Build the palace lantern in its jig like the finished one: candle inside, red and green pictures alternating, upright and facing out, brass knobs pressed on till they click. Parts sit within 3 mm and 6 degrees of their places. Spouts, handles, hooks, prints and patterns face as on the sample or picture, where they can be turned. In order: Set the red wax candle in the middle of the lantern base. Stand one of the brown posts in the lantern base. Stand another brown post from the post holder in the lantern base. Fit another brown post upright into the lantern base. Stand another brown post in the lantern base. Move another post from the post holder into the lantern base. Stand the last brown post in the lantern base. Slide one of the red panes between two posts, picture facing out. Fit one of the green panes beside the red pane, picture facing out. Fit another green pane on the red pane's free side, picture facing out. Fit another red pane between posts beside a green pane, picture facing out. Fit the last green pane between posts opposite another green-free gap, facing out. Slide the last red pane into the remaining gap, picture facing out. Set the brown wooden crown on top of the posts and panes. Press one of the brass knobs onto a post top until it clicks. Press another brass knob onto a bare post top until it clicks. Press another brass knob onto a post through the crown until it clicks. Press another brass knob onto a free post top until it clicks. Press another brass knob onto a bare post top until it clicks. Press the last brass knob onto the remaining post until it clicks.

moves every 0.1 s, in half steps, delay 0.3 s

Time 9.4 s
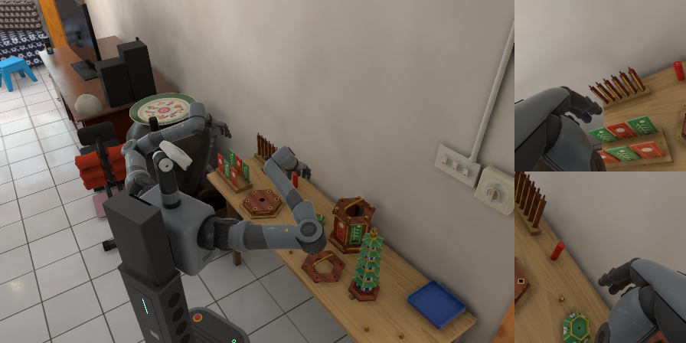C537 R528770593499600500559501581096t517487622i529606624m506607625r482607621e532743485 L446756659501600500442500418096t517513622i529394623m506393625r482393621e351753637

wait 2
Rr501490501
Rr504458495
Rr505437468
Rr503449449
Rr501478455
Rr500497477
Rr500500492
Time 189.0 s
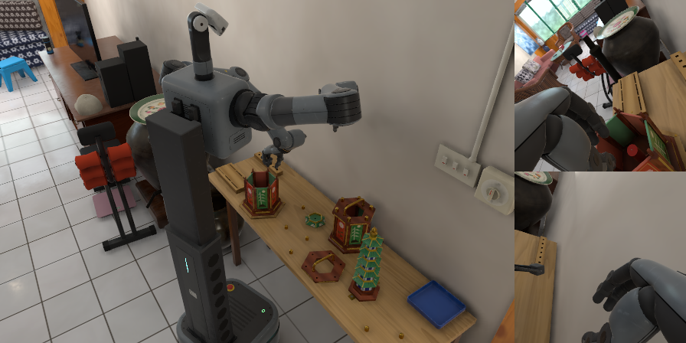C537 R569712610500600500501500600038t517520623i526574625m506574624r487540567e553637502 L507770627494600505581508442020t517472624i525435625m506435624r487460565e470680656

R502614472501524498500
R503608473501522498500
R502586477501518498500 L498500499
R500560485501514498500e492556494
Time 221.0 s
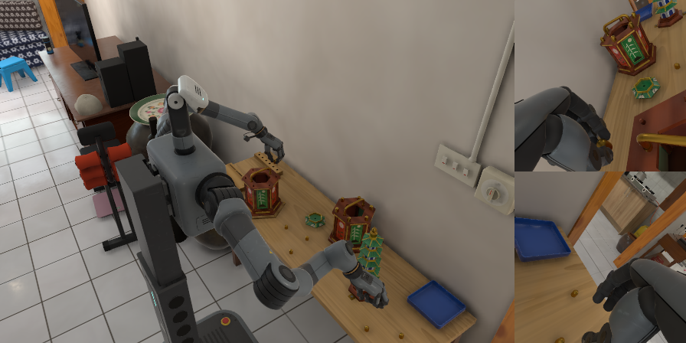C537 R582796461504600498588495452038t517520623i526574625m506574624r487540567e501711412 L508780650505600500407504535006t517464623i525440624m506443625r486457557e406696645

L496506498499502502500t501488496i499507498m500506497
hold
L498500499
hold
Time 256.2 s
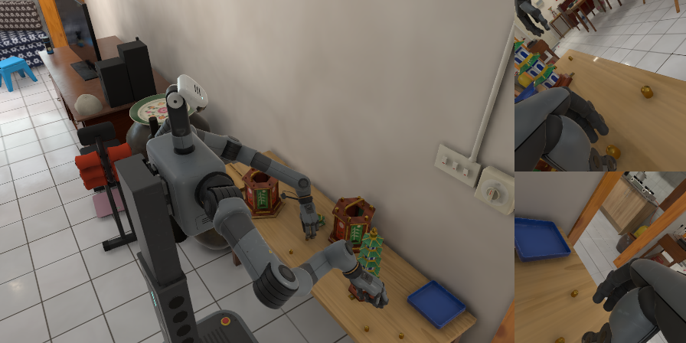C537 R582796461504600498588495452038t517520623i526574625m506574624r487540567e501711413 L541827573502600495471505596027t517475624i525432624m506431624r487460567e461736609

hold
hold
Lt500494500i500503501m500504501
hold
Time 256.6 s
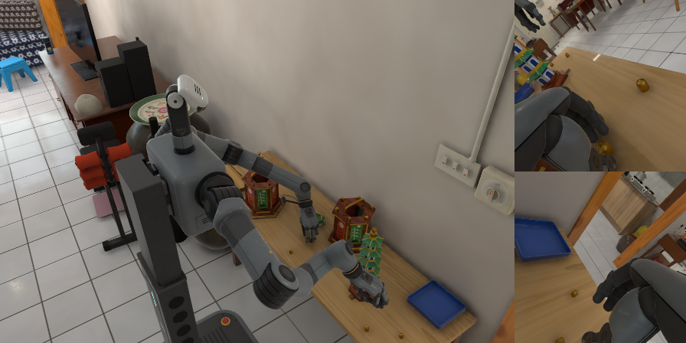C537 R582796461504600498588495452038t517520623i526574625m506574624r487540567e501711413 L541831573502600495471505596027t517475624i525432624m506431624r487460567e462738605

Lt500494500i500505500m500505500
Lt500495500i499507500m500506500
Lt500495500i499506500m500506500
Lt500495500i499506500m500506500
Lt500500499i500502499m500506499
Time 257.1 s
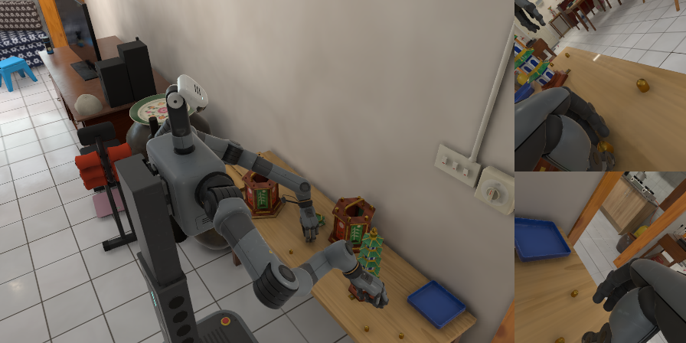C537 R582796461504600498588495452038t517520623i526574625m506574624r487540567e501711413 L541831573502600495471505596018t517469624i525435625m506435625r487460567e462738605

Lt501496499i500504499m500502499
Lt501487496i499507498m500504498r500500498
Lt502482495i499508498m500505497r500500497
Lt502484495m500506497
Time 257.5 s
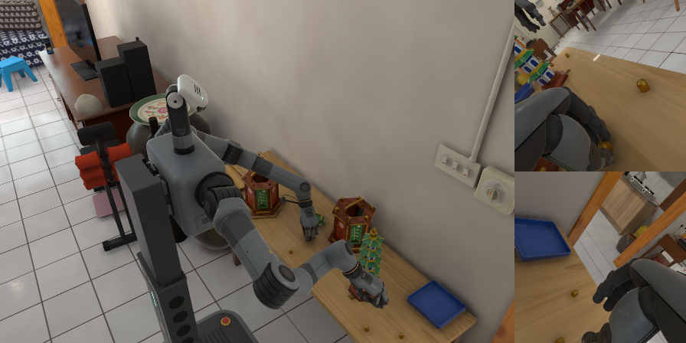C537 R582796461504600498588495452038t517520623i526574625m506574624r487540567e501711413 L541831573502600495471505596010t516467624i525440625m506441625r487460567e462738605

Li499508497m500507497r500500497
Li499509497r500500497
Lt502485495r500500497
Lr500500497
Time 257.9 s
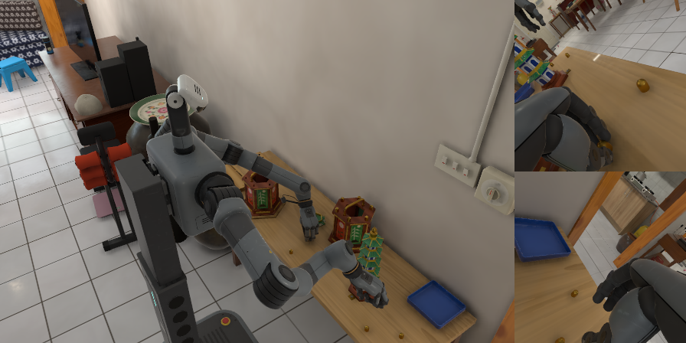C537 R582796461504600498588495452038t517520623i526574625m506574624r487540567e501711413 L541831573502600495471505596007t516464624i525441625m506441625r487460564e462738605

L500490500t502484494m500508496
L500474500i499510496r500499497
L499448502t502483494
L497422503500502500500e487460558
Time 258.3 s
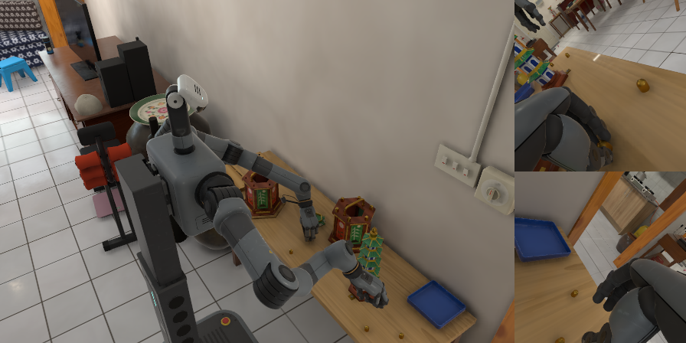C537 R582796461504600498588495452038t517520623i526574625m506574624r487540567e501711413 L541831573502600495471505596007t516464624i525441625m506442625r487460560e462738605

L495406506500504500500r500499499
L491402509499504502500t503480493i499511496m500509496
L485402513499506502500r500499499
L482400516500508500500e480448550
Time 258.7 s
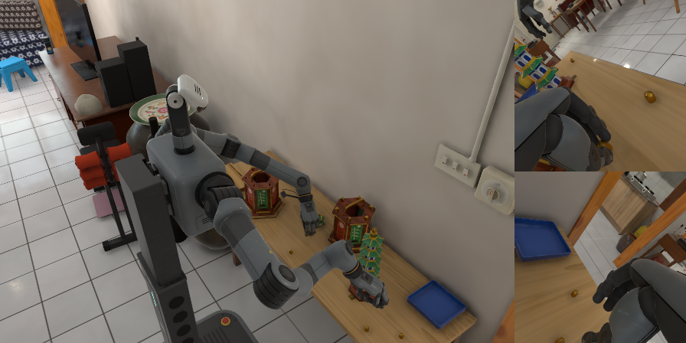C537 R582796461504600498588495452038t517520623i526574625m506574624r487540567e501711413 L541820573502600496472505596006t516464623i525442625m506442624r487459557e459733614

L474402523500512500500
L466406533499516502500
L457412542499520502500
L446422552499526502500
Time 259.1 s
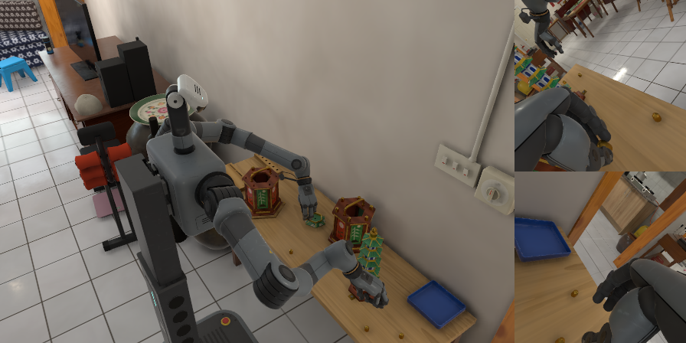C537 R582796461504600498588495452038t517520623i526574625m506574624r487540567e501711413 L538799575502600496476504597006t516464623i525442625m506442625r486458556e455723625

L435436561499530502500e456460535
L425450569499534502500e450464532
L419466578499538502500e446472528
L413482581499540502500e445478524
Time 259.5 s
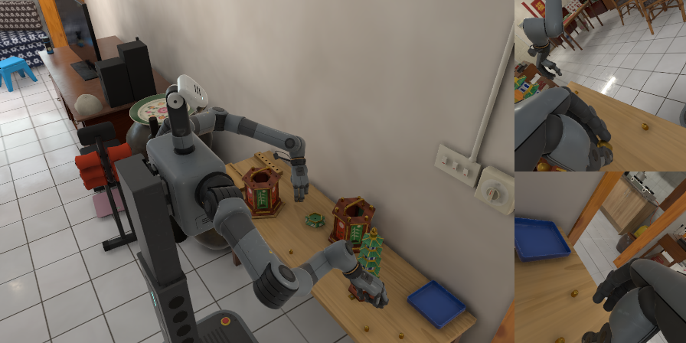C537 R582796461504600498588495452038t517520623i526574625m506574624r487540567e501711413 L529780584502600496491504599006t516464623i525442625m506442625r486457556e447713634

L413494581499540502500e450482519
L413500581499542502500e451484515
L416504580501540503500e453488512
L417508577501538503500e454486510
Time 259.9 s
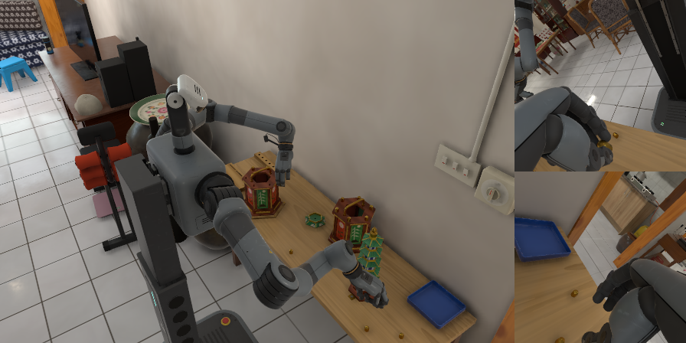C537 R582796461504600498588495452038t517520623i526574625m506574624r487540567e501711413 L512772600501600496517504598006t516464623i525442625m506442625r486457556e435707641

L418512575499538502500e459484508
L423516573499536502500
L431526565499532502500
L437538557499528502500
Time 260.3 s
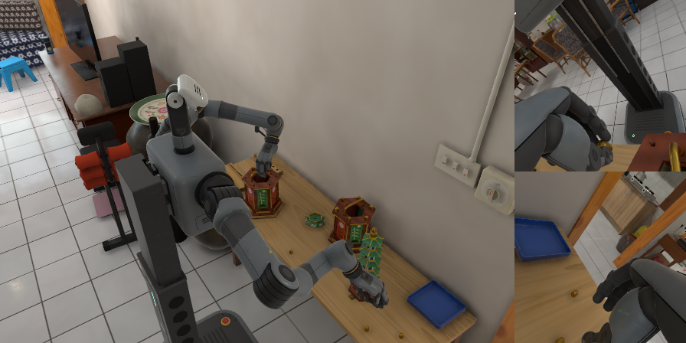C537 R582796461504600498588495452038t517520623i526574625m506574624r487540567e501711413 L494772617499600497545503589006t516464623i525442625m506442625r486457556e424703644

L452542544499522502500
L474538523500512500500
L491526509
L499512502502502501500
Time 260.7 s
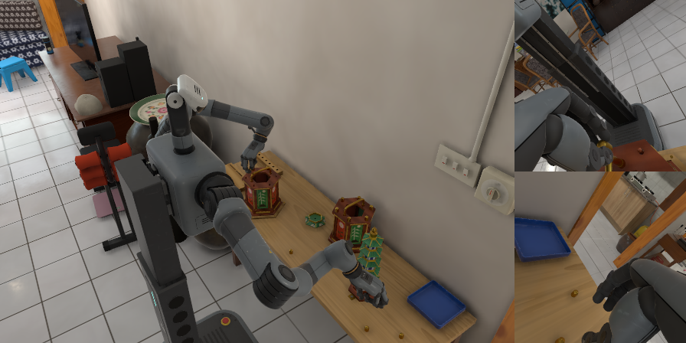C537 R582796461504600498588495452038t517520623i526574625m506574624r487540567e501711413 L480776629498600497563504578006t516464623i525442625m506442625r486457556e416702645

hold
hold
hold
hold
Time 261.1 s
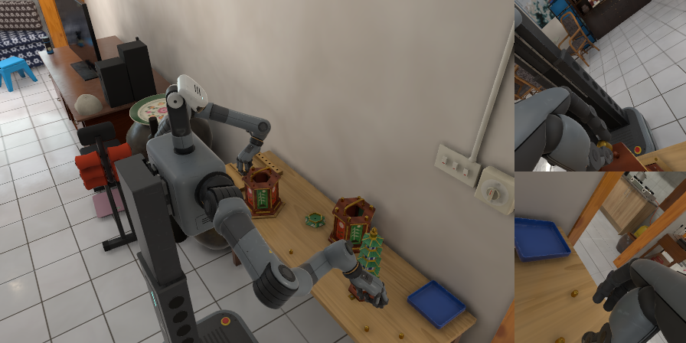C537 R582796461504600498588495452038t517520623i526574625m506574624r487540567e501711413 L475783634498600497569504572006t516464623i525442625m506442625r486457556e415704644

L499506502
L500514504
L500520504
L501522503
L499518502
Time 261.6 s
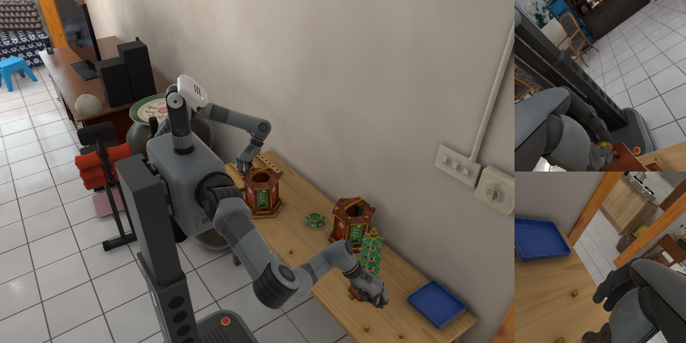C537 R582796461504600498588495452038t517520623i526574625m506574624r487540567e501711413 L475783634498600497569504572006t516464623i525442625m506442625r486457556e416704644

L498512499
hold
hold
hold
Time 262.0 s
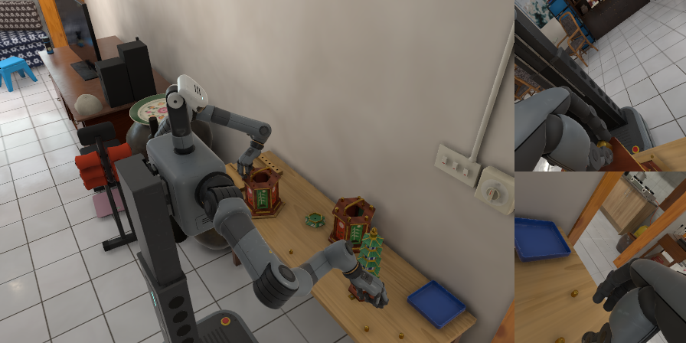C537 R582796461504600498588495452038t517520623i526574625m506574624r487540567e501711413 L475788635497600497569504572006t516464623i525442625m506442625r486457556e417706644

L500504500t504476490i499513495m500511494
L500508500t506464482i498519492m500517491r500500501
L499516502t507461479i498521491m500519490
L499522502t507461478i498521490
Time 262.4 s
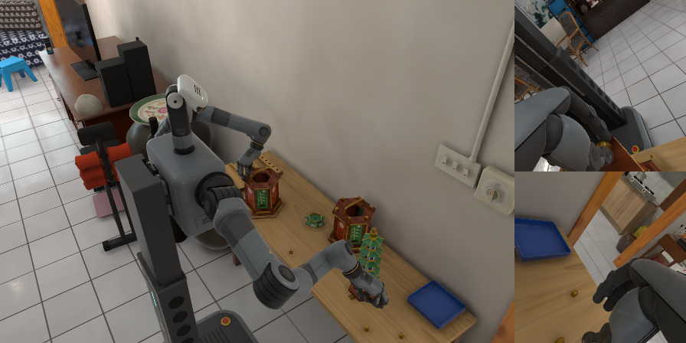C537 R582796461504600498588495452038t517520623i526574625m506574624r487540567e501711413 L475789635497600497569504572006t516464623i525442625m506442625r486457556e417707644

L499526502r500500499
L499528502t506462478m500520489
hold
hold
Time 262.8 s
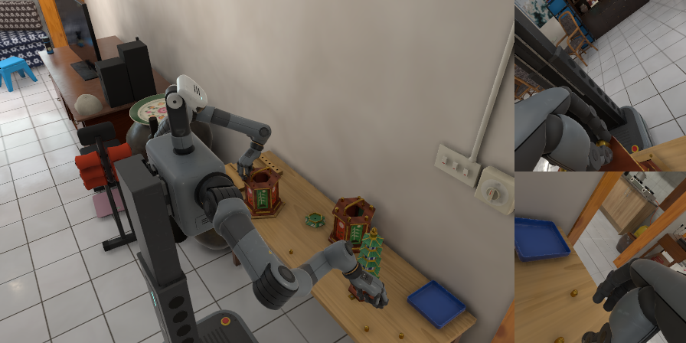C537 R581796461504600498588495452038t517520623i526574625m506574624r487540567e501711413 L475789635498600497569504572005t517463623i524442625m506442624r486457557e417707644

L499514502t503479492i499511496m500510495
L499502502t501500500i500500501m500501500
L499502502t500501500i500499500m500499500
L499500502t500501500i500499500m500498500
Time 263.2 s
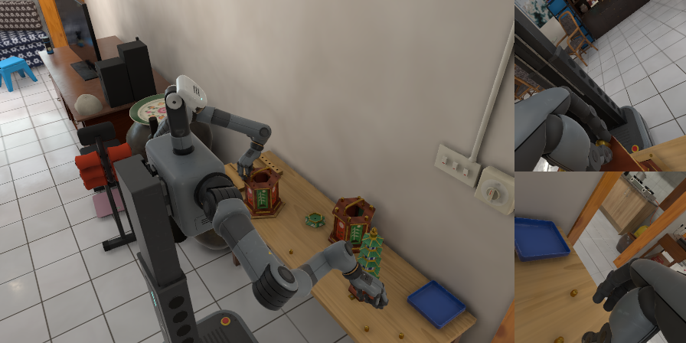C537 R581796461505600498588495452038t517520623i526574625m506574624r487540567e501711413 L475789635498600497569504572004t516463623i524442624m506442624r486457556e417708644

L498484499t500501500i500498499m500498500
L502462495t500501499i500498499m500497500e498476504
L517442477500498500500t500508500i501492500m500492500r500501504
L531434450500494500500t500509500m500493500r500501505
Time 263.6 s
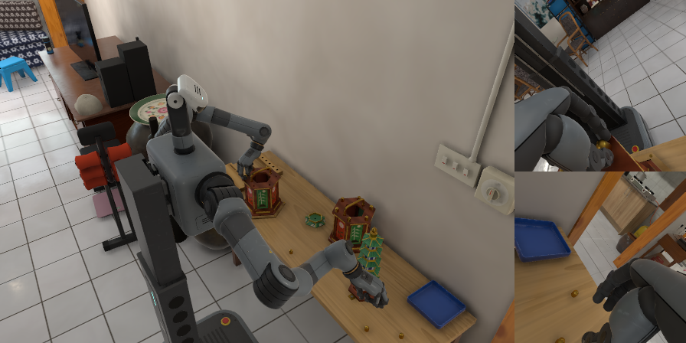C537 R582796461504600498588495452038t517520623i526574625m506574624r487540567e501711413 L475789635497600497569504572010t516466623i525440625m506440624r486458556e417707644

L546444427500492500500r500501505
L555462411500492500500r500501506
L561478403498490499500r500501505e549510494
L565486400498490499500r500501504e560512490
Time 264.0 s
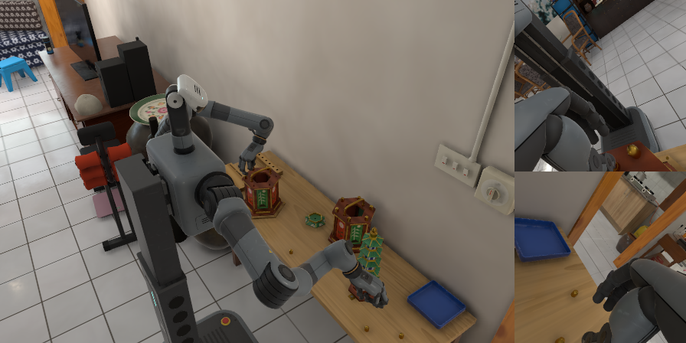C537 R581796461504600498588495452038t517520623i526574625m506574624r487540567e501711413 L478778630498600497568504573022t516472623i525433625m506433624r487458559e417702645

L564494397500490500500e566518484
L565498395500490500500r500500501e569524478
L565502393498490499500e571524473
L564508397498490499500e572526467
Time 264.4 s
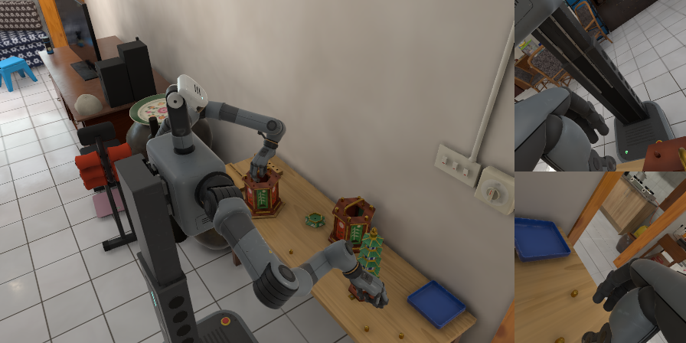C537 R582796461504600498588495452038t517520623i526574625m506574624r487540567e501711413 L493772607498600497562504578027t516475623i525432625m506432624r487460566e427704643

L561518403498490499500e570526461
L558530405498490499500e568530456
L552546418501492498500e558532454
L545560428501492498500e551536450
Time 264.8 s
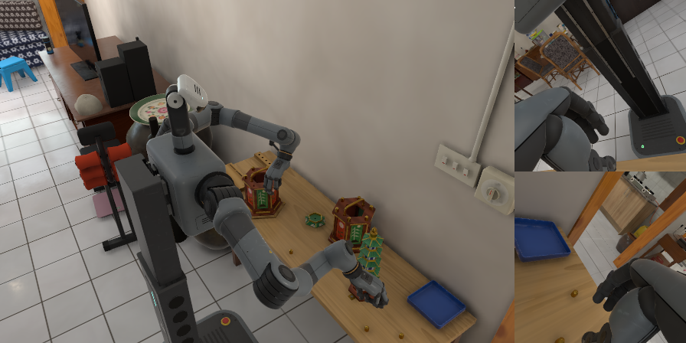C537 R582796461504600498588495452038t517520623i526574625m506574624r487540567e501711413 L505773587498600497557504582027t516475623i525432625m506432624r487460567e443709637

L538572440499494497500e542538451
L530580452499496497500
L523582464499496497500
L517584472
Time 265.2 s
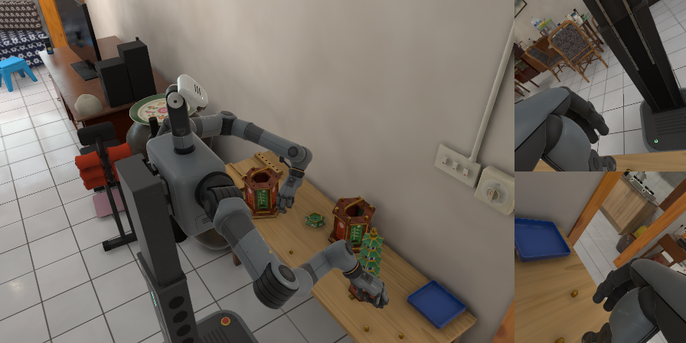C537 R582796461504600498588495452038t517520623i526574625m506574624r487540567e501711413 L518784566497600496551504586027t516475623i525432625m506432624r487460567e457716627

L511586481501498498500
L508584486501498498500
L506582492e513530457
L502578495
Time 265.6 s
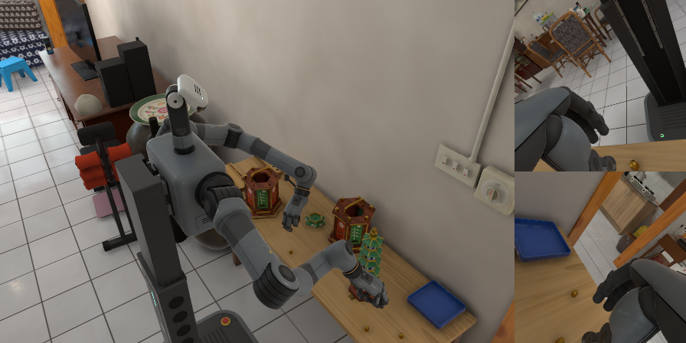C537 R582796461504600498588495452038t517520623i526574625m506574624r487540567e501711413 L523801558498600496549505587027t516475623i525432625m506432624r487460567e463725616

L503560497
L501540498
L500518500
hold
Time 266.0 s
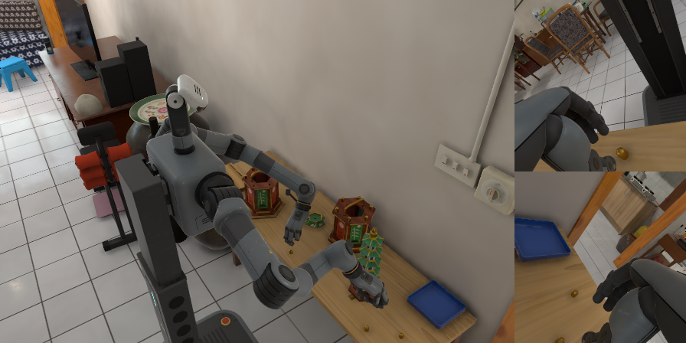C537 R582796461504600498588495452038t517520623i526574625m506574624r487540567e501711413 L524819557498600496548505587027t516475623i525432625m506432624r487460567e466732606

L499500502
hold
L498502499
L496508494
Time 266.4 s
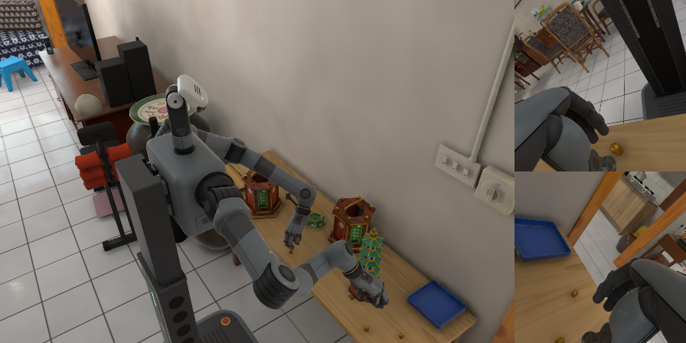C537 R582796461504600498588495452038t517520623i526574625m506574624r487540567e501711413 L524822556498600496548504587027t516475623i525432625m506432624r487460567e466735603

L492516488
L491528487
L492536490
L496532494
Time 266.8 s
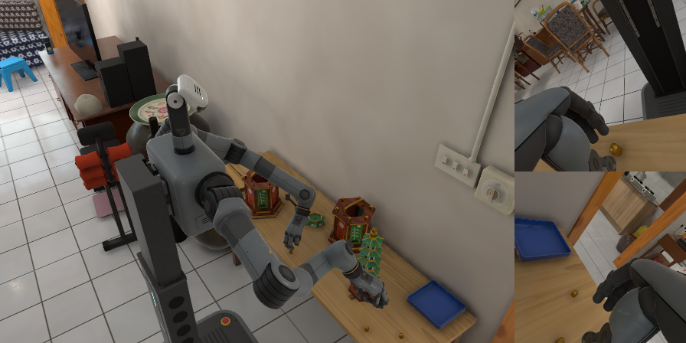C537 R582796461504600498588495452038t517520623i526574625m506574624r487540567e501711413 L524823556498600496548504588027t516475623i525432625m506432624r487460567e466735602

L498522499
L500512500
hold
hold
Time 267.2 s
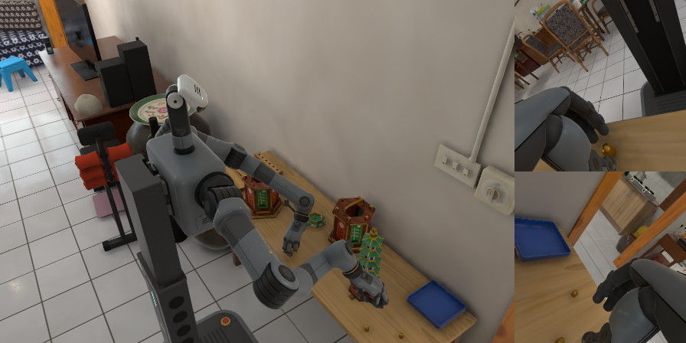C537 R582796461504600498588495452038t517520623i526574625m506574624r487540567e501711413 L522830554498600496548504587027t516475623i525432625m506432624r487460567e466738598

hold
Lt501496501i499506500m500505500
hold
Lt500496500i499506500m500505500
Lt500495500i499506500m500505500
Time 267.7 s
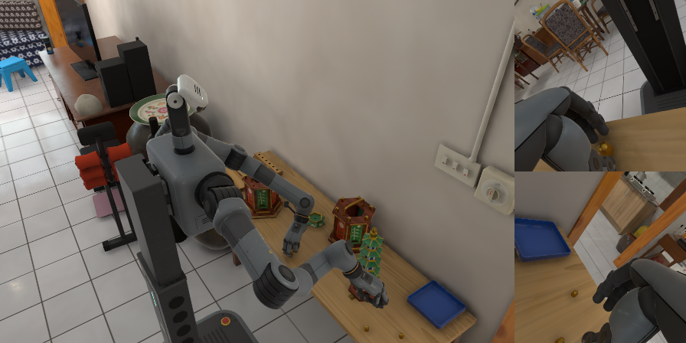C537 R582796461504600498588495452038t517520623i526574625m506574624r487540567e501711413 L522831554498600496548504588027t516475623i525432625m506432624r487460567e466739596

Lt500495500i499506500m500505500
Lt500495500i499506500m500505500
Lt500499500i500503500m500505500
Li500501499m500505500
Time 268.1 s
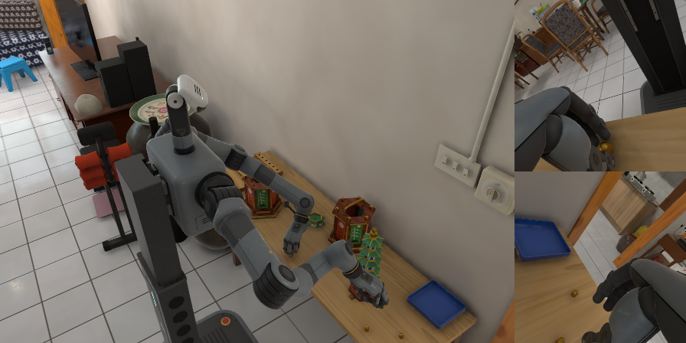C537 R582796461504600498588495452038t517520623i526574625m506574624r487540567e501711413 L522831554498600496548504588014t517469624i525440625m506439625r487460567e466739597

Lt501495498i500505498m500501499
Lt501487497i499508498m500503498r500500498
Lt502482495i499510497m500504497r500500497
Lt502484495m500505497r500500497
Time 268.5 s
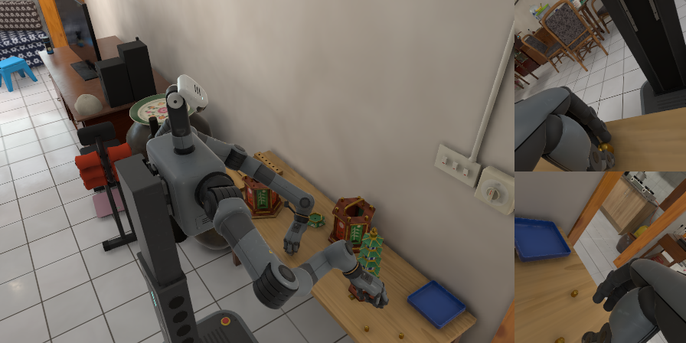C537 R582796461504600498588495452038t517520623i526574625m506574624r487540567e501711413 L522831554498600496548504588010t517469624i524442625m506444625r487460567e466739597

Lm500506497r500500497
Lt502485495r500500497
Lr500500497
hold
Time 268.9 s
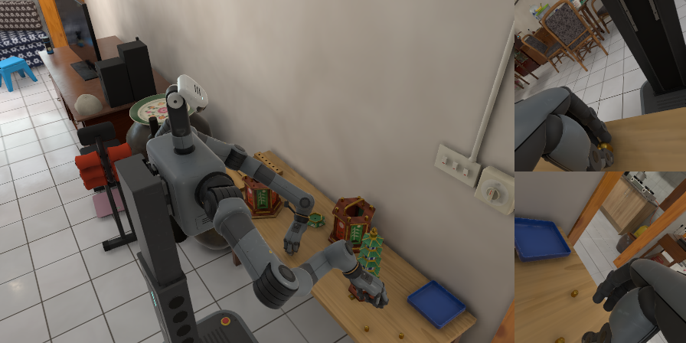C537 R582796461504600498588495452038t517520623i526574625m506574624r487540567e501711413 L522831554498600496548504588007t516467624i524443625m506443624r487460563e466739597

Lt502484495i499510496r500500497
L499490502
L499474502r500499498
L499448502t503483494m500507497e496476542
L498424504e494466557
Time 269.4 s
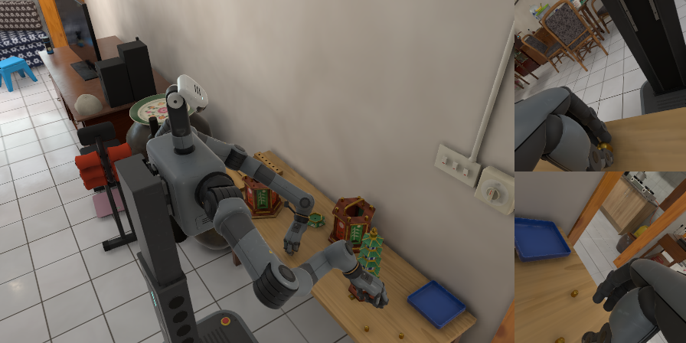C537 R582796461504600498588495452038t517520623i526574625m506574624r487540567e501711413 L522831554498600496548504588007t516467624i524443625m506443624r487460560e466739597

L495408506t503481494i499511496r500499499e493460560
L491404511499502502500t504480493i499512495m500508496e490460557
L488404521499506502500r500499499e487458553
L484406530499508502500r500499499e483458552
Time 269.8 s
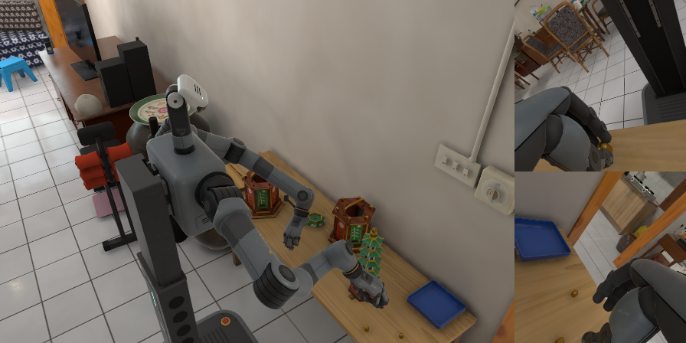C537 R582796461504600498588495452038t517520623i526574625m506574624r487540567e501711413 L522821554499600496548504588007t516466623i524443625m506443624r487459558e465734605

L477410540499508502500i499512496e476456553
L470416552500512500500e472456553
L462428566500516500500e464460552
L454442578499518502500e455462550
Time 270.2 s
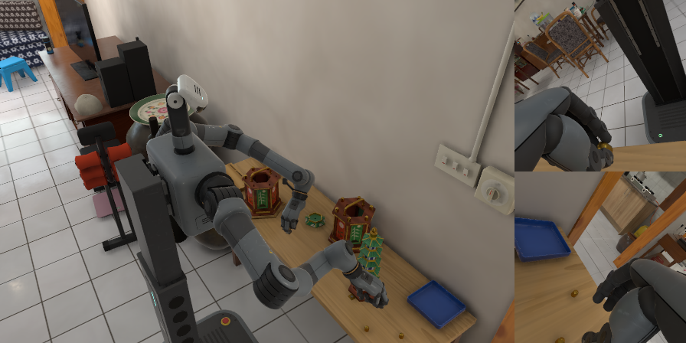C537 R582796461504600498588495452038t517520623i526574625m506574624r487540567e501711413 L519800558498600496551504586006t516466623i524444625m506443624r486458557e462725617

L447460588499520502500
L444476595499522502500
L442490599499524502500
L442498599501524503500e447478531
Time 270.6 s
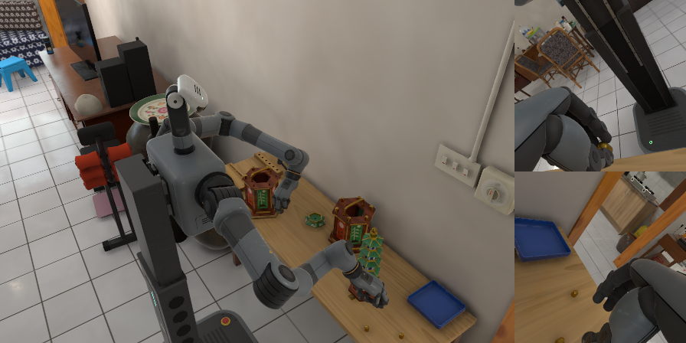C537 R582796461504600498588495452038t517520623i526574625m506574624r487540567e501711413 L513785570499600497559503581006t516466623i524443625m506443624r486457556e454716629

L443502597501522503500e448476527
L445504594499522502500e450478524
L447506588499522502500
L450508583502520501500
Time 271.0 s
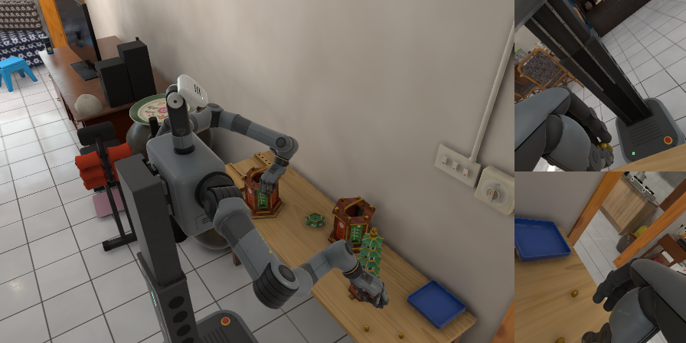C537 R582796461504600498588495452038t517520623i526574625m506574624r487540567e501711413 L501780590498600497571504570006t516466623i524443625m506443624r486457556e441711638

L458510569502516501500
L472512547500510500500
L486510527500506500500
hold
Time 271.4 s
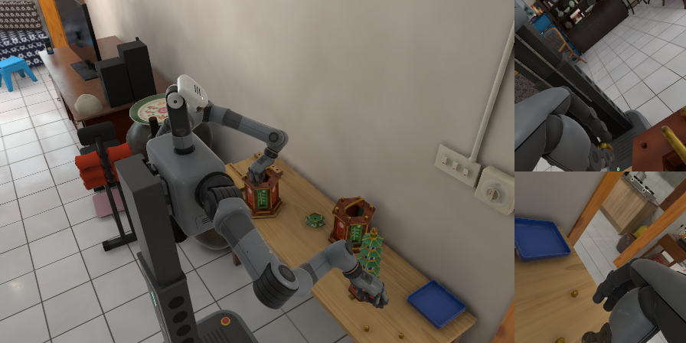C537 R582796461504600498588495452038t517520623i526574625m506574624r487540567e501711413 L488781612497600497583504556006t516466623i524443625m506443624r486457556e431707642

hold
L501500498502500501500
hold
hold
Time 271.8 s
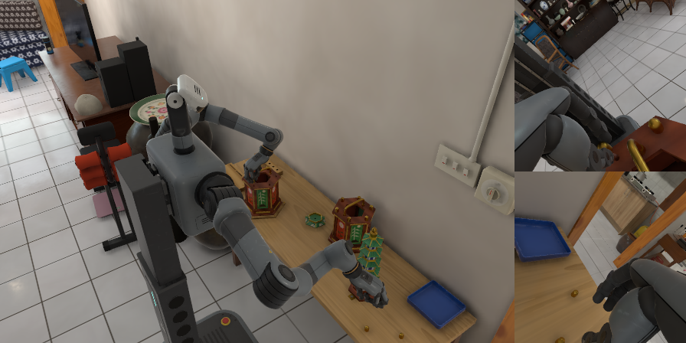C537 R582796461504600498588495452038t517520623i526574625m506574624r487540567e501711413 L484783619497600497585504552006t516466623i524443625m506443624r486457556e427706643

L500506500
L502514501
L501520503
L499522502
